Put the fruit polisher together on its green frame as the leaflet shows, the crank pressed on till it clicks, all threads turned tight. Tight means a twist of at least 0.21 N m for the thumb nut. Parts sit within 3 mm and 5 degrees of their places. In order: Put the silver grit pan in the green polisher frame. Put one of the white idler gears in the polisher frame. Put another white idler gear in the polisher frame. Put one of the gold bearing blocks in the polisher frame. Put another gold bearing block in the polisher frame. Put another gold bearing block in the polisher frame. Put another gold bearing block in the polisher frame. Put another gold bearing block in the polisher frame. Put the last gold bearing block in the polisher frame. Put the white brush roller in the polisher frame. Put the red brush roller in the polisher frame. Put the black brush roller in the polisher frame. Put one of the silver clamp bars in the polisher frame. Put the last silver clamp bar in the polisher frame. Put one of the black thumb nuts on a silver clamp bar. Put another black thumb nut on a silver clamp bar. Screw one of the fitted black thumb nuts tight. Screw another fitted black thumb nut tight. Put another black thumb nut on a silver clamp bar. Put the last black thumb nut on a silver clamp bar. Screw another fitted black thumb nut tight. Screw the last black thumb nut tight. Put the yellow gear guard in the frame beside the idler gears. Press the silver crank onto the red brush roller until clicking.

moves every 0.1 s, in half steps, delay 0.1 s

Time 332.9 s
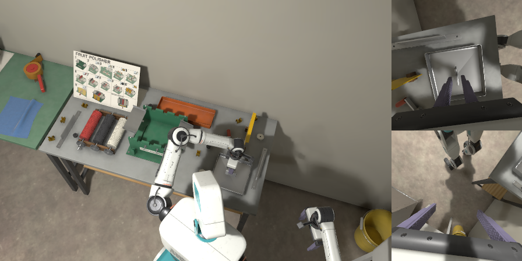C558 R630910361500600500488500599128e630856287 L555946456500600500466500406028e486851454

L500542500e502532511
L500530500500500498472e505518505
L500518500e504510503
Le502502500
hold
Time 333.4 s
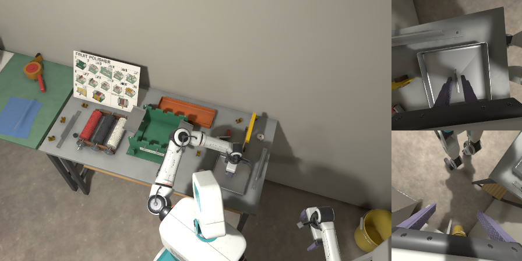C558 R630910361500600500488500599128e630856287 L555955456500600500465500406019e486856455

L500500500
hold
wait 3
L500466500
L498432502
L491406507
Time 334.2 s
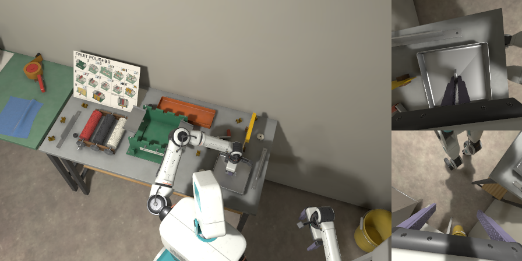C558 R630910361500600500488500599128e630856287 L555950456501600500466500406007e485855455

L478400513
L462402522500498502500
L448412530
L435426538
L426440545
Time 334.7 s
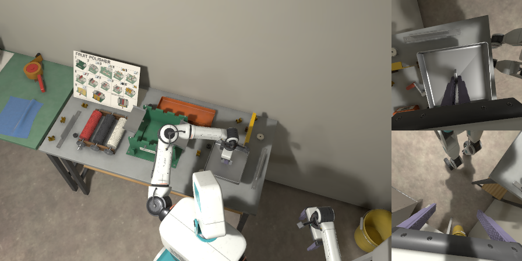C558 R630910361500600500488500599128e630856287 L545925462500600500466500406007e473845453

L417454549e424492496
L413464550e422498493
L410472552500498500500e424508494
L408480554
L406486555e429534498
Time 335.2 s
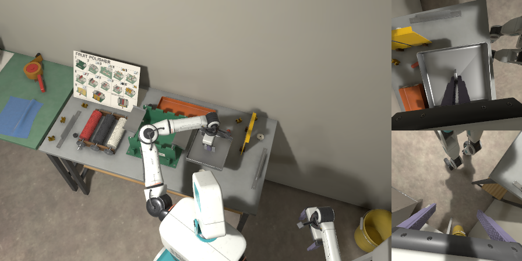C558 R630910361500600500488500599128e630857287 L519914477501600500467500406007e447846452

L406490555502498502500
L405492557
L406492555500498502500
L406494555
L408494556
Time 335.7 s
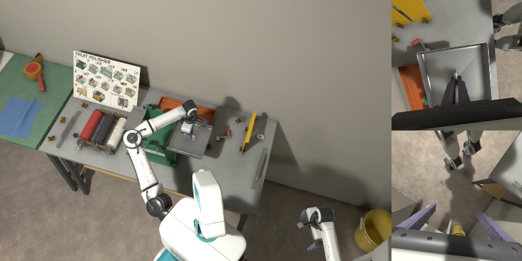C558 R630910361500600500488500599128e630856287 L495912491501600500468500405007e434853450

L408494556502498500500
L408494556e470512487
L408496556e479506491
L410498554500498502500
L419500547
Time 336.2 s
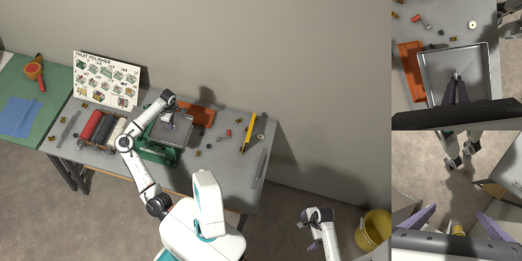C558 R630910361500600500488500599128e630856287 L470912506501600500469500405007e425858447

L432502542
L448506532
L464510522
L482506513
L493502505
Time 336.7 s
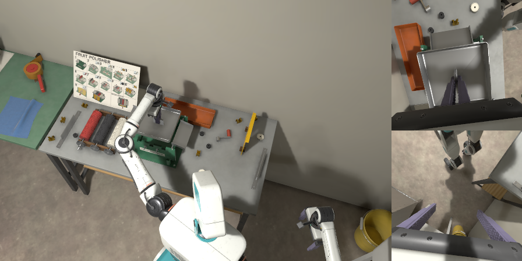C558 R630910361500600500488500599128e630856287 L454914515500600500469500405007e424860448

hold
hold
L502524498
L502554498500498500500
L500580500
L500590500
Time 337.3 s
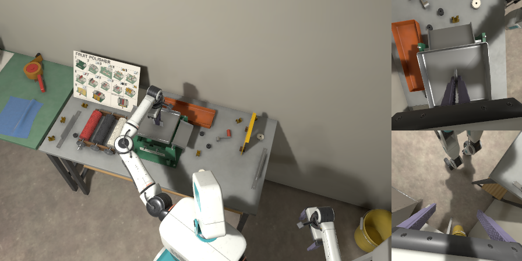C558 R630910361500600500488500599128e630856287 L454922515500600500470500405007e422864447

L500594500e490540500
L500592500e492534499
L498582500
L500568500
L500554500
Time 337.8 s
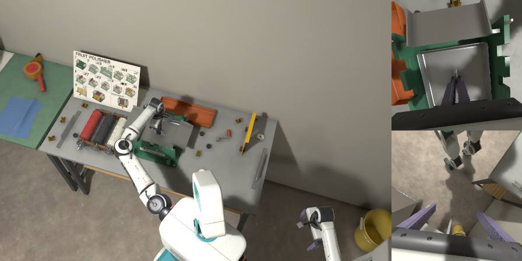C558 R630910361500600500488500599128e630856287 L454945515500600500470500405007e421871448

L500538500
L500518498
hold
hold
hold
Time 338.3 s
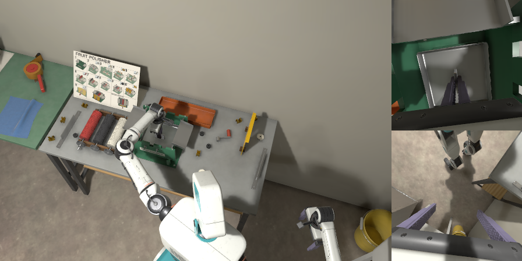C558 R630910361500600500488500599128e630856287 L454954515500600500470500405007e421873448

L500500500500500500515
hold
hold
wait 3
L500484500
R500498500500502500500 L500456500
